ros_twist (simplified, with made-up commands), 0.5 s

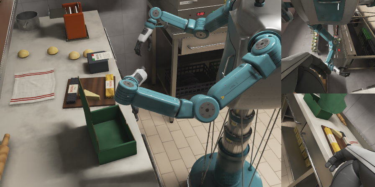R 521 -316 98, 0 0 -100, 66 75 0, 55, tips 15 12 124, 21 82 125, 4 82 125. L 537 196 266, 41 -70 -58, 67 66 -32, 55, tips 15 -12 124, 21 -82 126, 4 -82 125. Base. Camera 408 1196 987, 7 -78 -62, -100 -7 -3

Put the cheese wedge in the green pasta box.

right_twist: {linear: {x: 0.000, y: 0.000, z: 0.000}, angular: {x: 0.00, y: 0.00, z: 0.00}}
right_gripper: {position: 0.056}
right_thumb: {thumb_x: 0.000, thumb_y: 0.000, thumb_z: 0.000}
right_index: {index_x: 0.000, index_y: 0.000, index_z: 0.000}
right_middle: {middle_x: 0.000, middle_y: 0.000, middle_z: 0.000}
left_twist: {linear: {x: 0.000, y: 0.000, z: 0.000}, angular: {x: 0.00, y: 0.00, z: 0.00}}
left_gripper: {position: 0.055}
left_thumb: {thumb_x: 0.000, thumb_y: 0.000, thumb_z: 0.000}
left_index: {index_x: 0.000, index_y: 0.000, index_z: 0.000}
left_middle: {middle_x: 0.000, middle_y: 0.000, middle_z: 0.000}
cmd_vel: {linear: {x: 0.046, y: 0.011}, angular: {z: 0.096}}
